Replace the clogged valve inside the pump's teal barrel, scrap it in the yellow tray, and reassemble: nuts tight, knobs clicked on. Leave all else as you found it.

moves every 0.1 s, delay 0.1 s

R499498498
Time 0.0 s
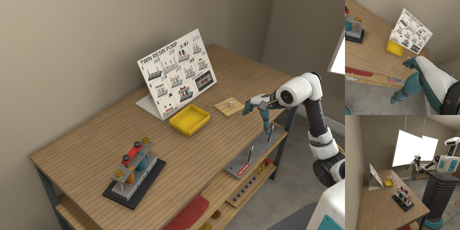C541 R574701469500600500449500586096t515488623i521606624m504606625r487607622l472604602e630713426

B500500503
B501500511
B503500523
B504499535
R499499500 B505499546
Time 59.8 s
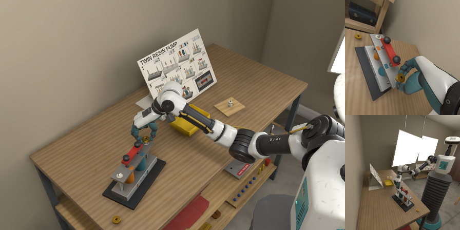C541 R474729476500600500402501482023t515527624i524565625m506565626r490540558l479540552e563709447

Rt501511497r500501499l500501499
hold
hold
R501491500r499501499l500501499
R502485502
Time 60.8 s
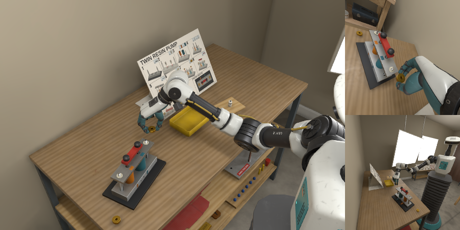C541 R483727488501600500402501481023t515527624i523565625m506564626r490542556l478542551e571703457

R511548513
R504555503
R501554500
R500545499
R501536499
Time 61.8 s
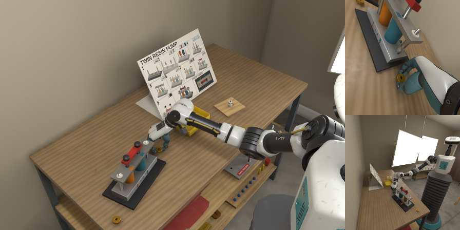C541 R485761492500600500402500481023t515527624i523565625m506564626r490542556l478542551e572710451

R501498499t500511497i499495498r500501500
hold
hold
R501498499
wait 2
Rt500506499i500498500m500497499
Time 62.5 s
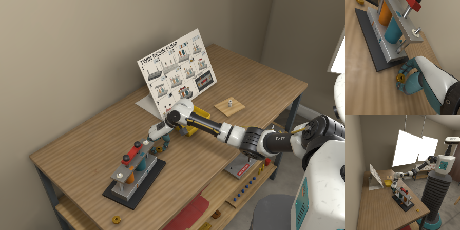C541 R485761492500600500402500481023t515527624i523565625m506564626r490543556l478542551e572710451

Rt501500500i500499500m500499500
Rt500498500i500502500m500502500
Rt500496500i500504500m500504500
Rt500494500i500507500m500510500r500499502l500499501
Rm500508499r500497503l501497503
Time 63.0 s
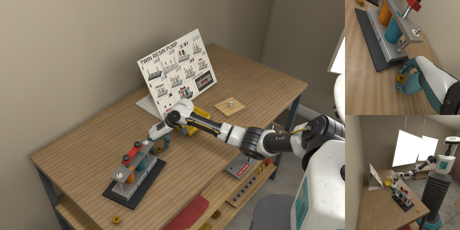C541 R485761492500600500402500481030t515523624i523568625m506568626r490543556l478542551e572710451

Rt500498500m500504499r500498506l500499504
Rl500499503
R501493499r500500503l500501504
R501485499m501500500r500500502l501499504
R501472499r500500502l501499504
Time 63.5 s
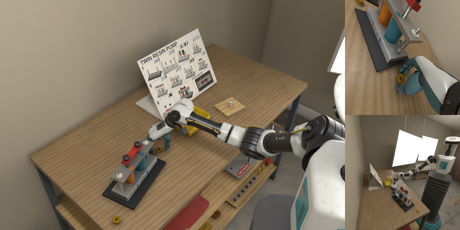C541 R485761492500600500402500481039t515520624i523573625m506574625r490540562l478540556e573710451

R500460498r500500502
R500449498r500500502
R501442499r500500502
R499438497500501500500
R497437492499503500500
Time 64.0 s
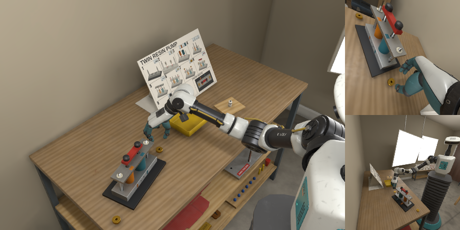C541 R485737492500600501402500482038t515520624i523573625m507574625r490540566l479539560e575704458

R490443481499509500500
R482456467500517500500
R473472454500523500500
R468485447500527500500
R468496446500527500500
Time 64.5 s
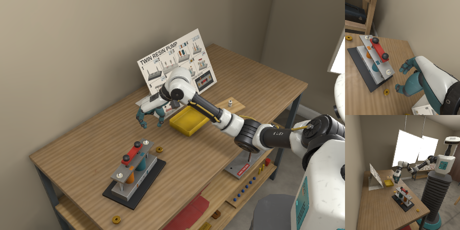C541 R477716478500600500400500508039t515520624i523573625m507574625r490540566l479539560e561709445

R469501448500527500500
R475503457500523499500
R483505469501516499500
R491505482501509499500
R497504492
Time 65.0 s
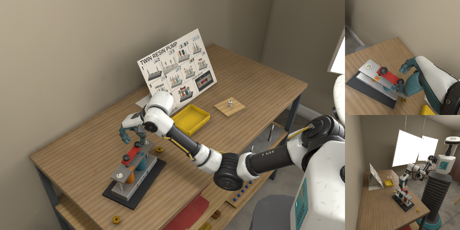C541 R464717457500600500411500545039t515520624i523573625m507574625r490540566l479539560e546713418

hold
hold
hold
hold
hold
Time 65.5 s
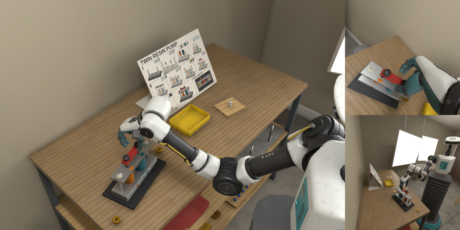C541 R464718456500600500411500546039t515520624i523573625m507574625r490540566l479539560e545713417

R500506497
R500515497500500501500
R501520497
R501517498
R500510499
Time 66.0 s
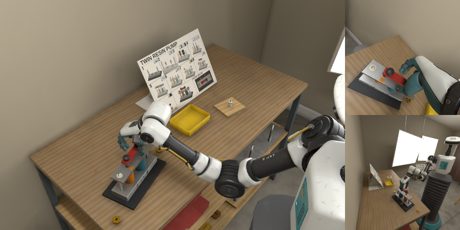C541 R464724455500600500411500546039t515520624i523573625m507574625r490540566l479539560e548716416

hold
hold
hold
Rt500505500i500496500m500495500
hold
Rt500505500i500496500m500495500
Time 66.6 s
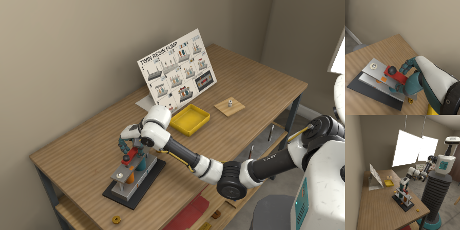C541 R464726455500600500411500546034t515522624i523571625m507571625r490540566l479539560e549716416

Rt500504500i500496500m500495500
Rt500504500i500496500m500495500
Rt500504500i500496500m500495500
Rt500504500i500496500m500495500
Rt500499500i500496500m499500500
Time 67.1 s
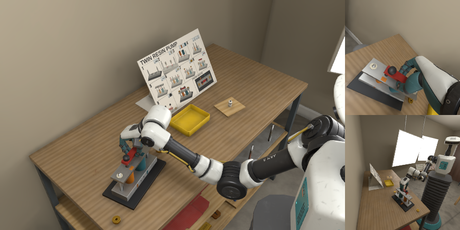C541 R464726455500600500411500546022t515528625i523565625m507564625r490540566l479539560e549716416

Rt500501500i501500500m500499500
Rt500508498i500499499m500497498r500500499l500500499
Rt501514497i499497499m500494498r500500497l500500497
Rt501516495i499494498m499493497l501500497
R501495498t501514496i499493498r500500497l501501497
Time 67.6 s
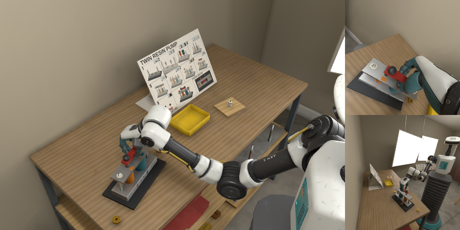C541 R464726455500600500411500546020t515530624i523564625m506564625r490540564l479539557e549716416

R501489498m499492497r500500497l501501497
R501483499
R501480499m500492497r500500497l500500498
R501478499
R501476498r500501497l500500498
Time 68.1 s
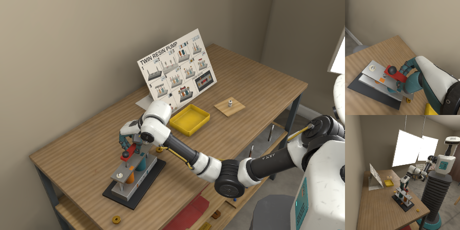C541 R464721455500600500411500546019t515529624i523564625m506564625r490540560l479540554e547714417

R500474499
R501476499
R501481499r500501498l500501499
R501488498
hold
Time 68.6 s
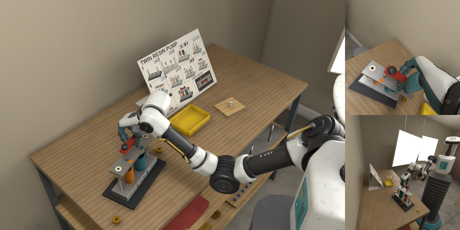C541 R464711455500600500411500546019t515529624i523564625m506564625r490541557l478540552e543711418

Rr499502499l500501499
hold
hold
hold
hold
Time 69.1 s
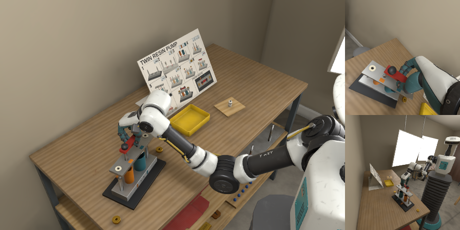C541 R464711455500600500411500546019t515529624i523564625m506564625r490543556l478542551e543710418

hold
hold
R492493505
R481490512
R468495520
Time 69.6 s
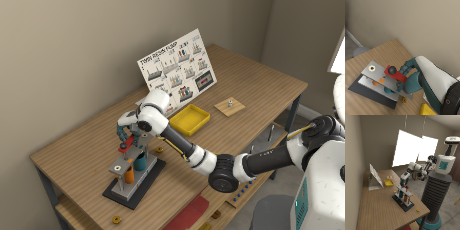C541 R461710457500600500411500546019t515529624i523564625m506564625r490543556l478542551e542710418

R462508524
R464525522
R471539518
R478547514
R482548512501500501500
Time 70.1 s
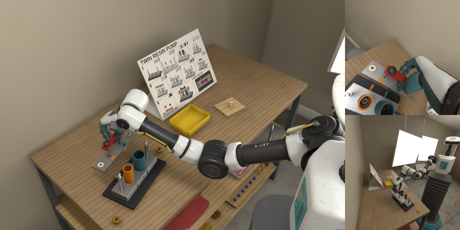C541 R443725468501600499411501546019t515529624i523564625m506564625r490543556l478542551e534698423

R486543509
R491536505
R495525502
R499516500
R501506499
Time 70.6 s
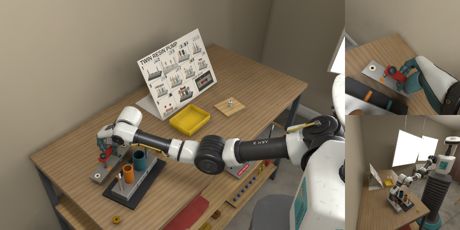C541 R438743471500600500411500546019t515529624i523564625m506564625r490543556l478542551e531694424

hold
hold
hold
hold
R501498498t500510498i499494499m500494498
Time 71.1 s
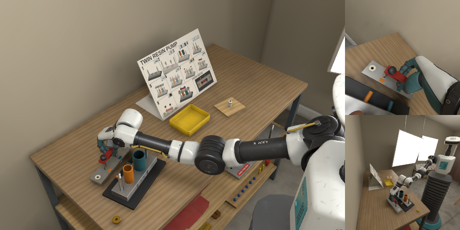C541 R438744471500600500411500546019t515529624i523564625m506564625r490543556l478542551e531694423

Rt500503499i500498499m500498499
Rt500499500i500501500m500501500
Rt500497500i500504500m500504500
Rt500496500i500505500m500505500
Rt500484500i500516500m500517500r500498504l500499504
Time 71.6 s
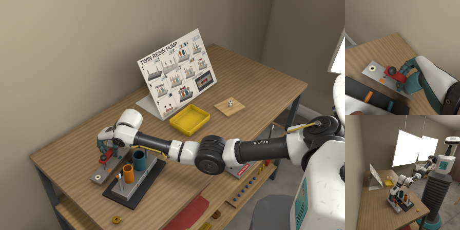C541 R438744471500600500411500546025t515527625i523566625m506566625r490543556l478542551e531694423

Rt500483500i500517500m500518500r500499504l500499503
Rr500498507l501498506
Rr500500504l501499503
Ri500502500r500500503l500500503
Rr500500502l500500502
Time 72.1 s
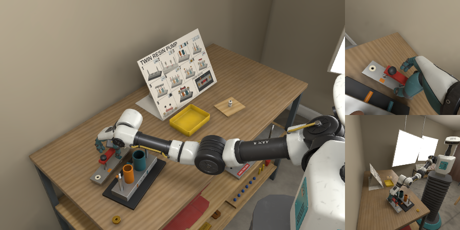C541 R438744471500600500411500546061t515509625i523585625m506585625r490541563l478540558e531694423

Rr500500502
R501496499
R501490499r500500501l501500501
R503481499r500499501
R510474496500497500500
R520471493500493500500r500499501
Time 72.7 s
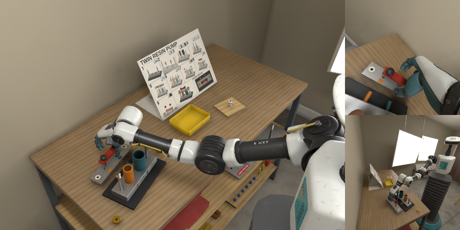C541 R439738471500600500410500545061t515509625i524585625m506585625r490540565l479539559e532696424

R531474490500489500500
R538479488500486500500
R543486486500484499500
R547492484500483499500
R543497485500485499500
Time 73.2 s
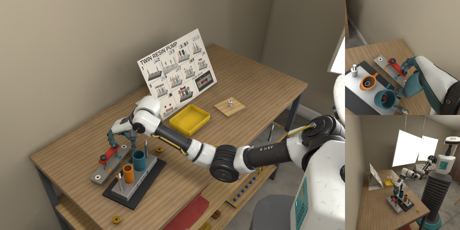C541 R458729466499600501403499522061t515509625i523585625m506585625r490540566l479539559e548711428

R532501489499488499500
R519501493499493499500
R508501496
R502499498499499500500
hold
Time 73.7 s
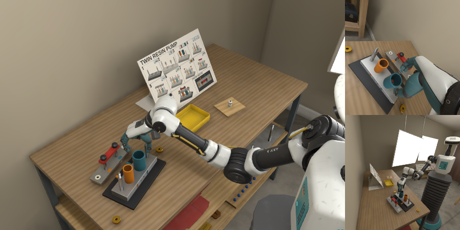C541 R468730463500600500401500511061t515509625i523585625m506585625r490540566l479539559e556716431

R501498499
R501499499
R501505499
R501511498
R502517498
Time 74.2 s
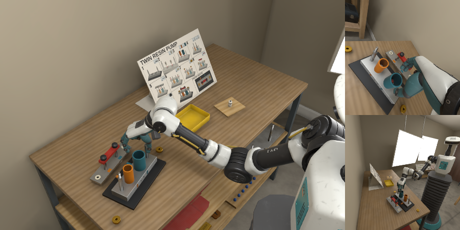C541 R468732463500600500401500511061t515509625i523585625m506585625r490540566l479539559e557716431

R501517498
R501516499
R501512499
R501507499
hold
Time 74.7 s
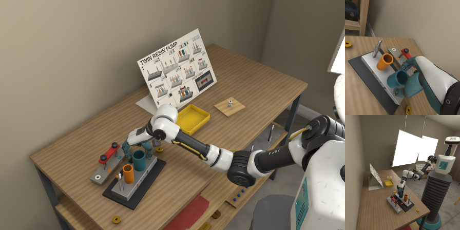C541 R468740463500600500401500511061t515509625i523585625m506585625r490540566l479539559e560718430

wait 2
Rt500505500i500495500m500495500
hold
Ri500495500m500495500
Rt500504500i500495500m500495500
Rt500504500i500495500m500495500
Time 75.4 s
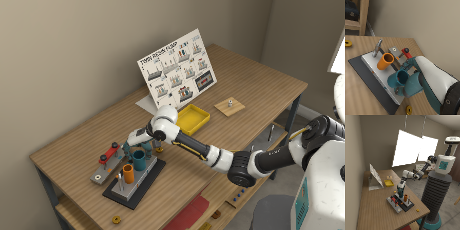C541 R468740463500600500401500511051t515513625i523579625m506580625r490540566l479539559e560718430

Rt500504500i500495500m500495500
Rt500504500i500499500m500495500
Rt500502500i500499500m500499500
Rt500507499i500497500m500497499r500501498l500500499
Rt500509498i500496499r500500497l500500497
R501492499t500510498i500495499m500494498l501500497
R501481499i499494499r500500497
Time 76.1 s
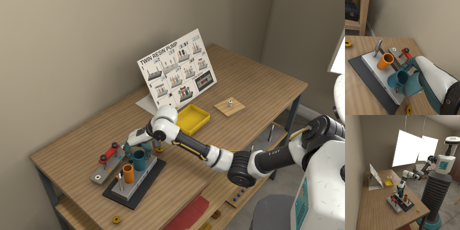C541 R468740463500600500401500511044t515517624i524576625m506576626r490540564l478540557e560718430

R504470498r500500497l501501498
R510464497t501509499i499495500l500500498
R525471495r500500497l500500498
R545485492
R555508491r500501497l500501498
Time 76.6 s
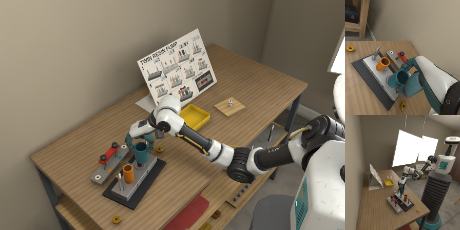C541 R475727462499600500401499511044t515517624i524575626m506575625r490540560l479540554e566719435

R552528491
R543542491
R532544493r500501498l500501498
R520537495
R510528497
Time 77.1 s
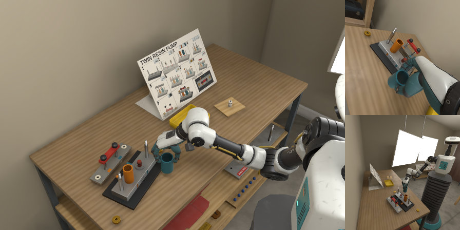C541 R497744459500600500401500511044t515517624i523575626m506575625r490541557l478541551e594724438

R503516498m500495499r500502499
R500506499
hold
hold
hold
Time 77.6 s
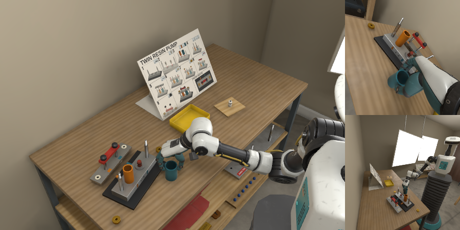C541 R498750458500600500401500511044t515517624i523575626m506575625r490543556l478542551e596725437

R500499499t500505500i500498500m500498500
Rt500501500i500499500m500499500
Rt500498500i500502500m500502500
Rt500496500i500504500m500504500
Rt500492500i500511500m500510500r500499502l500499501
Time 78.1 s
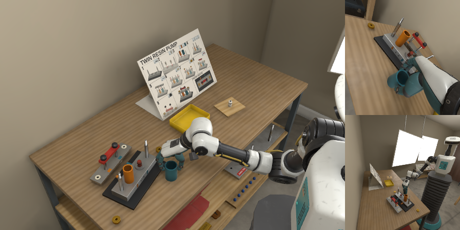C541 R498750458500600500401500511047t515515624i524576626m507577626r490543555l478542551e596725437

Ri500508500m500508500r500498506l501498505
Rt500497500r500499504l500499504
Rm500501500r500497504l501498504
R500494499r500499505l500499504
R500486499l501499504
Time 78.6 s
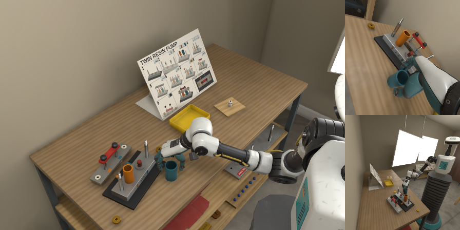C541 R498750458500600500401500511062t515509624i524585626m507585626r490540561l479539556e596725437

R500478499r500501503
R500474499r500500502
R493472500
R481470502
R466477504
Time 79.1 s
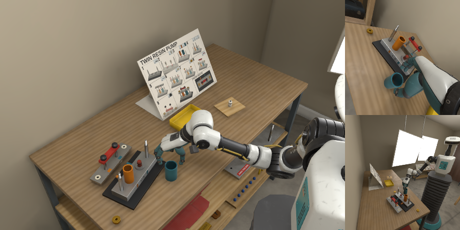C541 R497739459499600500401499511061t515509624i524585626m507585626r491540566l479539559e589723440

R452488507
R446498507
R448504507
R460507505
R475510503
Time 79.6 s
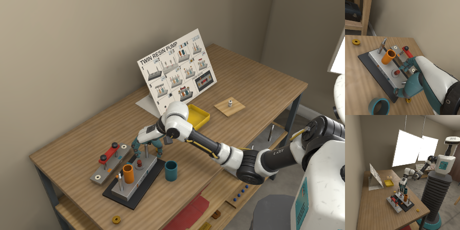C541 R473736462500600499401501511061t515509624i524585626m507585626r491540566l479539559e562719431

R489509501
R497505500
hold
hold
hold
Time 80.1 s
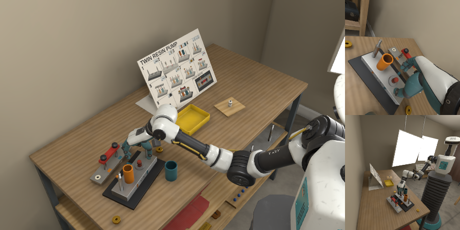C541 R468740463500600500401500511061t515509624i524585626m507585626r491540566l479539559e559718430

R500503499t500512500i500490500m500488500
R501507499
R501510499t500511500i500489500m500487500
R501509499501500500500t500508500i500493500m500494500
R501509499t500503500i500493500m500495500
